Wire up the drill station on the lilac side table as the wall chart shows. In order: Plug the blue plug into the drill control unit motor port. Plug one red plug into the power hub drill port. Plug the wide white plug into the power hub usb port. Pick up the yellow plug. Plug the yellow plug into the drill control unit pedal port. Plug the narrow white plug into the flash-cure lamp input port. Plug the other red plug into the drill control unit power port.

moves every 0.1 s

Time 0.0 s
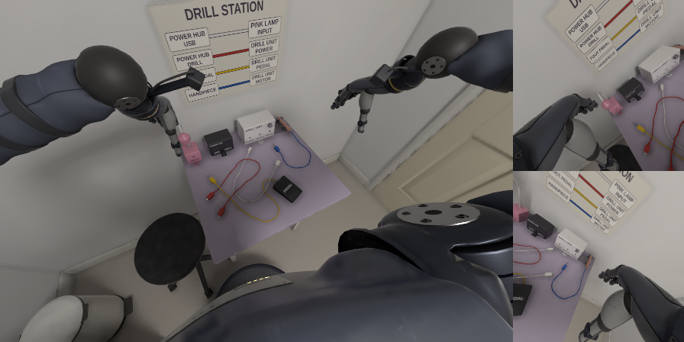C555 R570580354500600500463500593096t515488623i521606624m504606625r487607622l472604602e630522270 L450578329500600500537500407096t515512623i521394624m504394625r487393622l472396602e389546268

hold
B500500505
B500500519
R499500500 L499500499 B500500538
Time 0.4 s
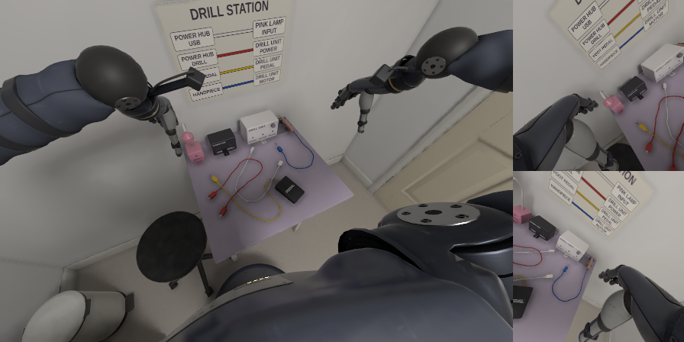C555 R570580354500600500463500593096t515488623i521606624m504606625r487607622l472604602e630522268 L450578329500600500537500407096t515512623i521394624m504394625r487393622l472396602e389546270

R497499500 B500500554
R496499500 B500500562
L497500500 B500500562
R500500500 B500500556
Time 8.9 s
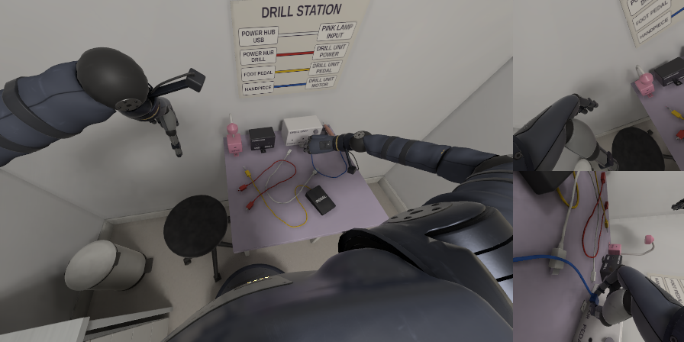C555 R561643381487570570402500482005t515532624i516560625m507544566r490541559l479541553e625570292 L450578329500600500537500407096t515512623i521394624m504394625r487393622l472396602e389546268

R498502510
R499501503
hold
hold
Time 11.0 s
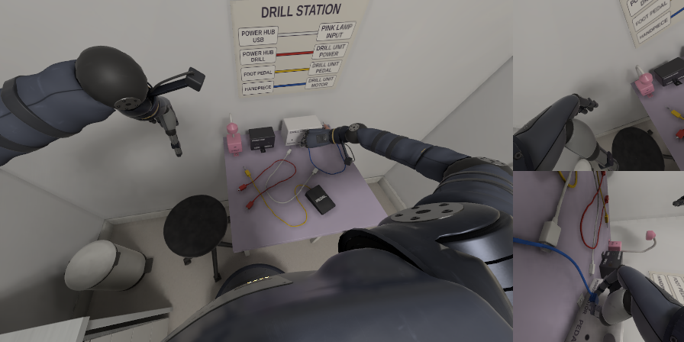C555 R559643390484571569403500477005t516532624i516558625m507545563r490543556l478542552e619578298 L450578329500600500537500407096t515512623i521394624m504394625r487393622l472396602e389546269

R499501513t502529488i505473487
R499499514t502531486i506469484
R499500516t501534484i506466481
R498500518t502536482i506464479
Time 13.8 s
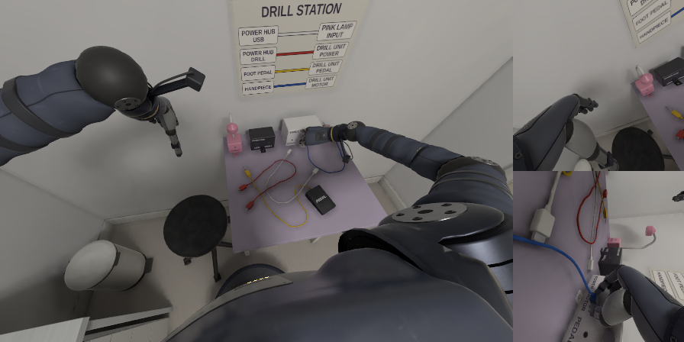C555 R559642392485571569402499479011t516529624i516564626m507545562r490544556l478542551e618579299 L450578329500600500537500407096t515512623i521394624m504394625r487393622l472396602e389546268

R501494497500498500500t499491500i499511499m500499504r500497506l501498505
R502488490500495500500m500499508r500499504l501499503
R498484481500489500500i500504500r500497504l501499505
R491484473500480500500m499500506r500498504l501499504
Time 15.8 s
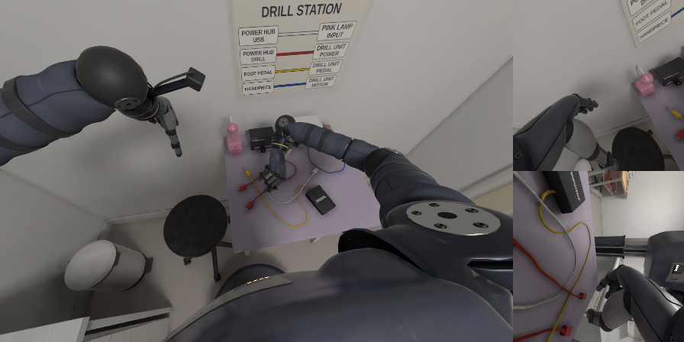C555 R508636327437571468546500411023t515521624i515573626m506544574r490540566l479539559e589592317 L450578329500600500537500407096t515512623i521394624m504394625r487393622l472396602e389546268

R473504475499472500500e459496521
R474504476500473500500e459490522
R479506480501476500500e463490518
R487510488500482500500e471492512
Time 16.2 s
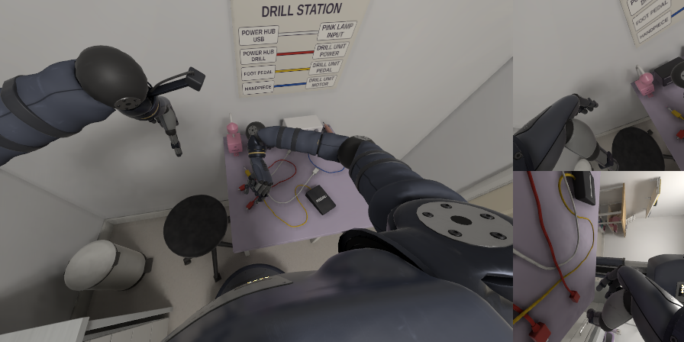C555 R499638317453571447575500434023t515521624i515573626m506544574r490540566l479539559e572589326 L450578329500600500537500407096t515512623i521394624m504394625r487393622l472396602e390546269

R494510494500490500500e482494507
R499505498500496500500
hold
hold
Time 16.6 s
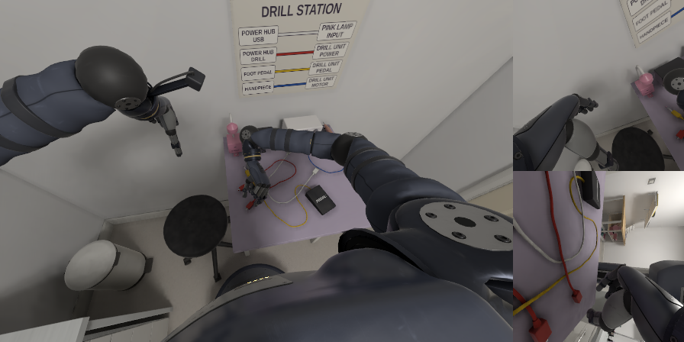C555 R498640316457570444579500439023t515521624i515573626m506544574r490540566l479539559e567588327 L450578329500600500537500407096t515512623i521394624m504394625r487393622l472396602e389546268

hold
hold
hold
R499500501
hold
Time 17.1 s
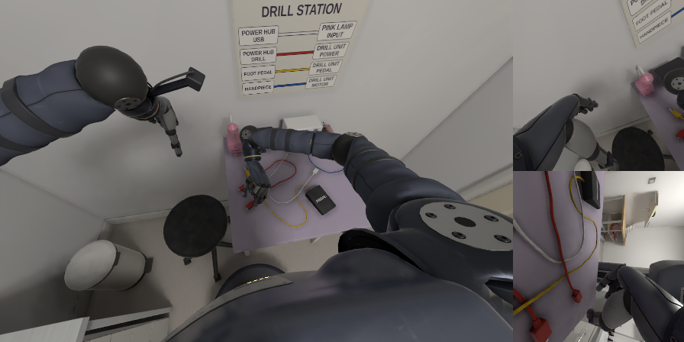C555 R498640316457570444579500439023t515521624i515573626m506544574r490540566l479539559e567588327 L450578329500600500537500407096t515512623i521394624m504394625r487393622l472396602e389546268

hold
hold
R500506500t500504501i500494500e498497502
R500513500501499500500e496496503
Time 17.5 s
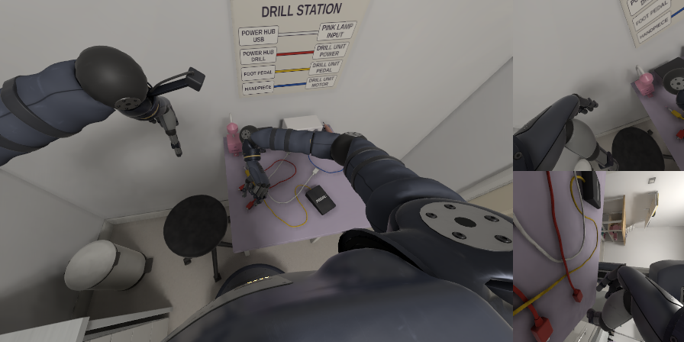C555 R498641316457570444579500439022t515521624i515572626m506544574r490540566l479539559e566587328 L450578329500600500537500407096t515512623i521394624m504394625r487393622l472396602e389546269

R500518500t500504500i500494500e494500501
R500519500t500505500i500494500
R500517499t500505500i500494500
R500514499t499504500i500494500
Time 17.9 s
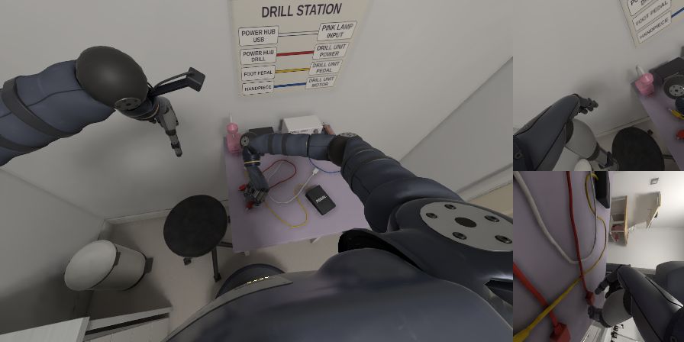C555 R498649316457571444580500439012t516527625i516564626m506544574r490540566l479539559e564589327 L450578329500600500537500407096t515512623i521394624m504394625r487393622l472396602e389546268

R500508500t499505500i500494500
Rt500505500i501494500
Rt500505500i501493500
Rt500503499i501494498
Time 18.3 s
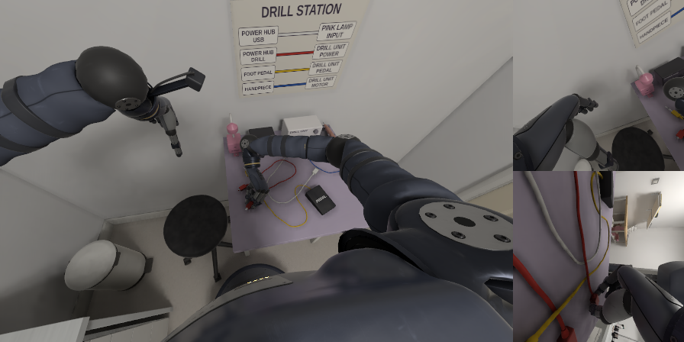C555 R498651316457571444580500439006t515531625i515561627m506544574r490540566l479539559e563589327 L450578329500600500537500407096t515512623i521394624m504394625r487393622l472396602e389546269

Rt501508497i502489496m500500499r500500499l500500499
Rt502513495i503485494m500500497r500500497l501500497
Rt502516495i503484494
Rm500500497r500500497l501501497
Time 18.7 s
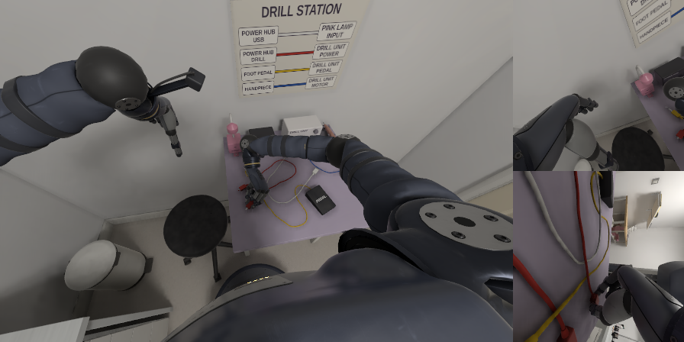C555 R498651316457571444580500439004t515532624i516559626m506544572r490540563l479539557e564589327 L450578329500600500537500407096t515512623i521394624m504394625r487393622l472396602e389546269

Rm500500497r500500497l501500498
R500499500m500500497l500500498
R501489501500503500500m500500497r500500497l500500498
R503479504500508500500t501512497i502487496m500500497l500500498
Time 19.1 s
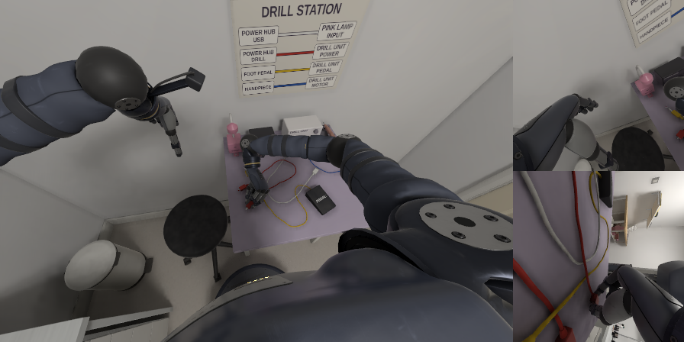C555 R498649316456571444579500438004t515532624i516559626m506544568r490540560l479540554e565589327 L450578329500600500537500407096t515512623i521394624m504394625r487393622l472396602e389546268

R506474510500517500500t501508498i501491497m500500497r500501497l500501498
R510475516500525500500t501510498i501490497m500500497l500501498
R512480520500528500500t501512497i501488496m500500497
R512486522500529501500t502513496i502487495r499501499l500501499
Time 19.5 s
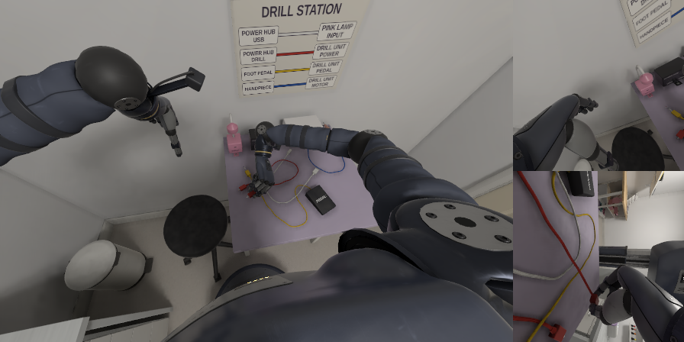C555 R501639323441571462555500416005t515532625i516559626m506544565r490541557l479541552e579584326 L450578329500600500537500407096t515512623i521394624m504394625r487393622l472396602e389546269

R511491523500530501500t502515495i502486495m500501498l500501499
R511493524499530500500t502513496i502487496
R512495525499529500500t501509498i501492498r500501499
R512497527500529501500t501507498i501493498
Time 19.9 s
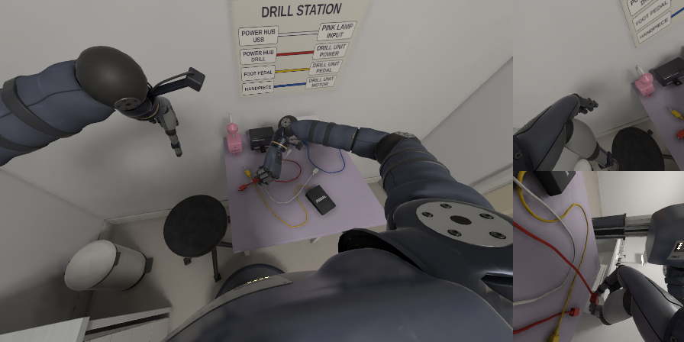C555 R505636335430571490514500401005t515532624i516559626m506545563r490542557l478542551e594581320 L450578329500600500537500407096t515512623i521394624m504394625r487393622l472396602e389546268

R512499528500530501500i501491497m500500501r500501500
R512499528500530500500i501492497m500499502l500500501
R512499529501529500500t501509498i501491497
R511500529501529500500t501511497i501490497m500499500
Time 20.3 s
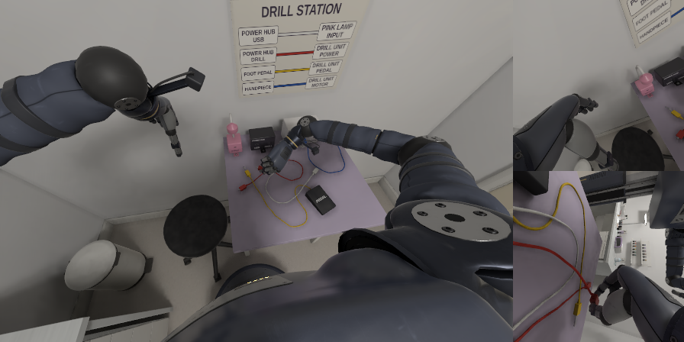C555 R510636348433571521471500404005t515531624i516559626m506544564r490543557l478542552e604579314 L450578329500600500537500407096t515512623i521394624m504394625r487393622l472396602e389546268

R510501528500530501500t502512496i502489496m500501499l501500500
R510502527500530501500t501513496i502487495l501500499
R509504525501529500500t502514496i503485495r500501499
R508506524501529500500t502515496m500500499
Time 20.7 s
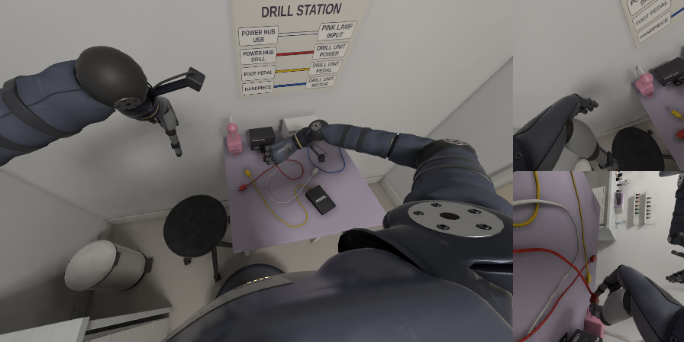C555 R515637361448571548433500426005t515532624i516559626m506545563r490543557l478542551e610576309 L450578329500600500537500407096t515512623i521394624m504394625r487393622l472396602e389546268

R507508522500530500500
R506508521500529500500
R503506517501522500500
R502505512501515500500
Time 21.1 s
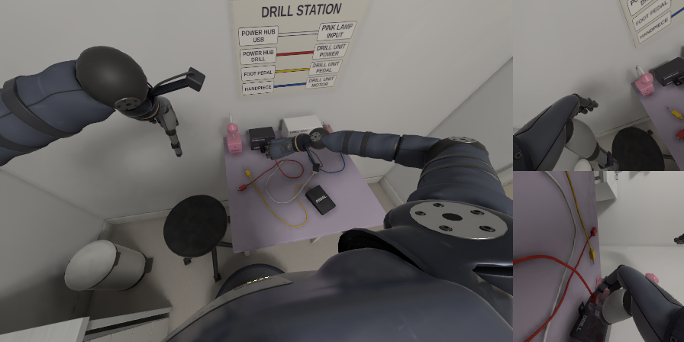C555 R518640371470571564409500458005t515532624i517559626m506545563r490543556l478542551e612574309 L450578329500600500537500407096t515512623i521394624m504394625r487393622l472396602e389546269

R501504509500512500500
R502504509500512500500t501510497i500489496e496493507
R501504512501511500500t501506498i500492497m500500501e495500505
R498505516500510500500r500499501l500500501e493509504
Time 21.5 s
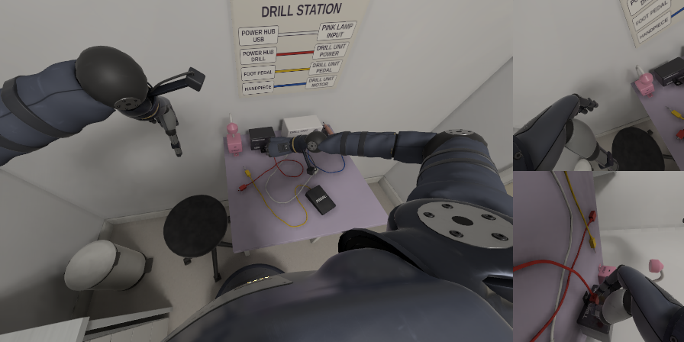C555 R519642376482570569403500474005t515532624i516559626m506545563r490543556l478542551e610572312 L450578329500600500537500407096t515512623i521394624m504394625r487393622l472396602e389546269

R498505517500508500500t501507498i501493498m500499502e492513503
R499503510500505500500t501508498l500499501e496510500
Re499504499
hold
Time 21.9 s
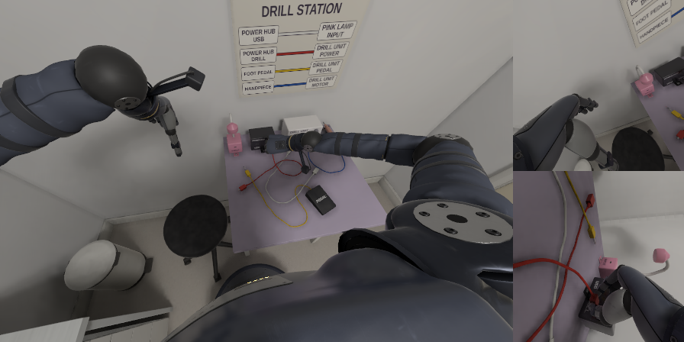C555 R519643380487570570402500482005t515531624i516559626m506544564r490542557l478541552e608575312 L450578329500600500537500407096t515512623i521394624m504394625r487393622l472396602e389546268

hold
hold
R498501501499497500500
R499500504500495501500
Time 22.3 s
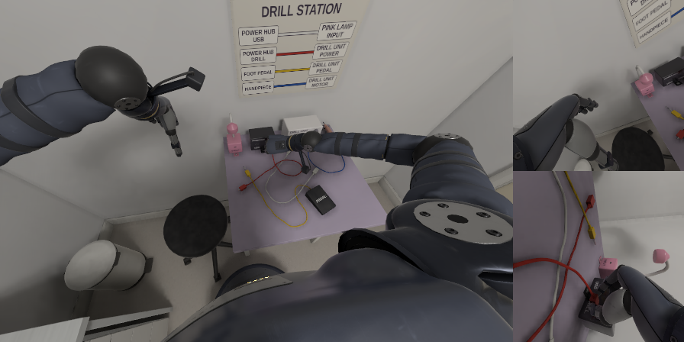C555 R518643380486571569402500480005t515531624i516559626m506544564r490542557l478541552e608574313 L450578329500600500537500407096t515512623i521394624m504394625r487393622l472396602e389546269

R500498507
R500499505
R499500504
R499500504
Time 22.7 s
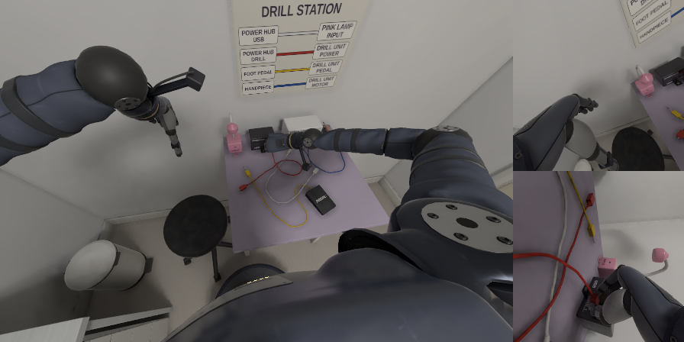C555 R518643382483570569403499478005t516532624i516559626m506544564r490542557l478541552e606572315 L450578329500600500537500407096t515512623i521394624m504394625r487393622l472396602e389546269

hold
Rt500509498i501491497
R500500502t500510498i502489497m500501499l501501500
Rt500512497i502488496r500501499l500501499
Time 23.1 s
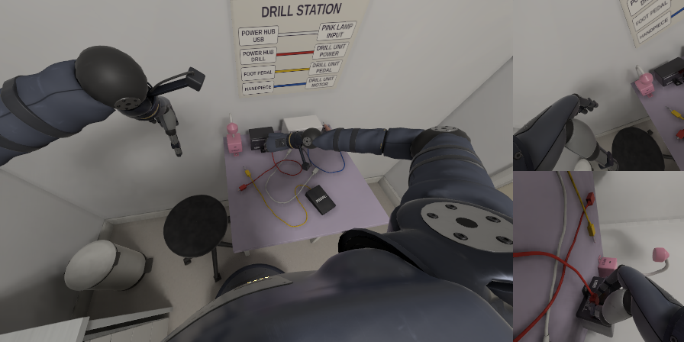C555 R518643383483570569403499477005t516532624i516559626m506544564r490542557l478541552e606572315 L450578329500600500537500407096t515512623i521394624m504394625r487393622l472396602e389546269

Rt500513496i502487496
Rt501518494i503482493
R500499502t503530487i506471485m500500501r500500501l501500501
R500499502500499500500t504538481i508462478
